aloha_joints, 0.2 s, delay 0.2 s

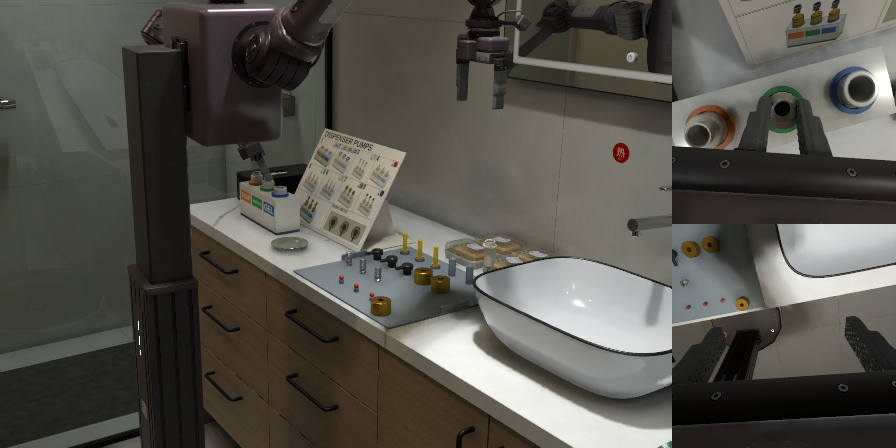R joints -22 139 31 102 -78 43 130, 460 -317 499, 0 0 -100, 0 -100 0, 110. L joints 68 97 -109 81 -27 19 -113, 371 613 149, 41 -11 -91, -27 -96 0, 23. Torso joints 884. Base. Camera -519 -1685 746, 42 86 -29, 90 -44 0
[1.195, 1.686, -1.901, 1.416, -0.470, 0.332, -1.968, 0.21, -0.386, 2.425, 0.537, 1.779, -1.355, 0.749, 2.266, 1.00, 0.884, 0.000, 0.000, 0.000]

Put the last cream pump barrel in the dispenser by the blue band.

[1.199, 1.700, -1.885, 1.431, -0.491, 0.326, -1.975, 0.33, -0.384, 2.424, 0.536, 1.780, -1.355, 0.749, 2.265, 1.00, 0.884, 0.000, 0.000, 0.000]
